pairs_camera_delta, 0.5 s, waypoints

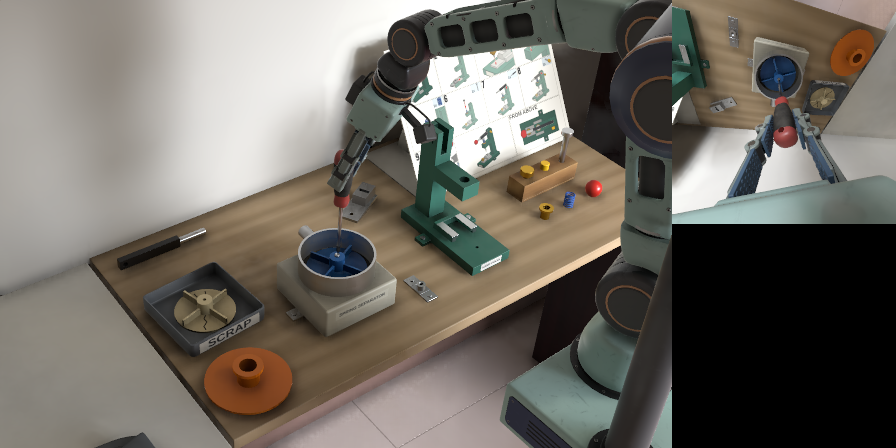R 15 -83 1539, -35 61 71, -46 55 -70, 32. Base. Camera 1949, 3 -78 -63

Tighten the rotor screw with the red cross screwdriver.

position x=-2 y=-4 z=+6 rotation rx=+2.0 ry=-41.9 rz=-34.4 grip=-32 | base forward=+0 left=+0 turn_left=+0.0
